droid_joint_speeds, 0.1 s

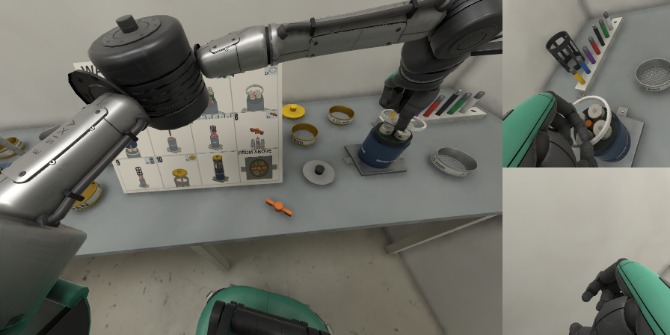R joints 147 4 -30 56 29 -111 24, 479 -96 687, 57 0 -82, 82 -1 57, 17, tips 15 24 124, 15 70 126, 6 43 74, -10 40 66, -22 39 60. L joints 112 -3 -86 74 70 -71 60, 540 -210 137, -8 -9 -99, -92 39 4, 0, tips 17 -37 107, 19 -52 108, 7 -45 63, -10 -42 56, -22 -42 50. Torso joints 153. Base. Head 13 38. Camera 189 19 384, 60 18 -78, 22 -97 -5

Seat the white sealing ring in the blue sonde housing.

[0.00, 0.00, 0.00, 0.00, 0.00, 0.00, 0.00, 0.82, 0.000, 0.000, 0.000, 0.000, 0.000, 0.000, 0.000, 0.000, 0.000, 0.000, 0.000, 0.000, 0.000, 0.000, 0.000, 0.01, 0.00, -0.09, 0.00, 0.02, 0.08, 0.03, 0.99, 0.000, 0.000, 0.000, 0.000, 0.000, 0.000, 0.000, 0.000, 0.000, 0.000, 0.000, 0.000, 0.000, 0.000, 0.000, 0.000, 0.000, 0.000, 0.00, 0.00, 0.00]
